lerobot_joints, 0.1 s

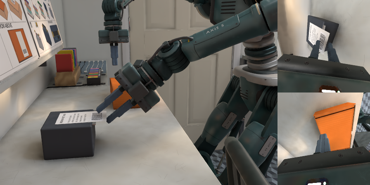R joints 108 20 -121 84 -65 61 -34, 514 -74 135, 1 14 -99, -100 6 0, 0. L joints 79 68 -105 100 26 -29 -19, 580 360 83, 79 -6 -61, -61 4 -79, 24. Torso joints 393. Base. Camera 612 1005 302, -17 -95 -26, -98 18 -3
{"right_j1.pos": 107.6, "right_j2.pos": 20.5, "right_j3.pos": -121.4, "right_j4.pos": 83.9, "right_j5.pos": -64.9, "right_j6.pos": 61.4, "right_j7.pos": -33.7, "right_grip.pos": 0, "left_j1.pos": 78.8, "left_j2.pos": 67.9, "left_j3.pos": -105.1, "left_j4.pos": 99.7, "left_j5.pos": 26.2, "left_j6.pos": -29.1, "left_j7.pos": -18.9, "left_grip.pos": 22, "t1.pos": 392.5, "forward.pos": 0.0, "left.pos": 0.0, "turn_left.pos": 0.0}

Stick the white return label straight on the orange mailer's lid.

{"right_j1.pos": 107.6, "right_j2.pos": 20.5, "right_j3.pos": -121.3, "right_j4.pos": 83.9, "right_j5.pos": -64.8, "right_j6.pos": 61.5, "right_j7.pos": -33.7, "right_grip.pos": 0, "left_j1.pos": 79.0, "left_j2.pos": 68.0, "left_j3.pos": -105.1, "left_j4.pos": 99.9, "left_j5.pos": 26.5, "left_j6.pos": -29.2, "left_j7.pos": -19.1, "left_grip.pos": 0, "t1.pos": 391.9, "forward.pos": -0.1, "left.pos": 0.0, "turn_left.pos": 0.0}
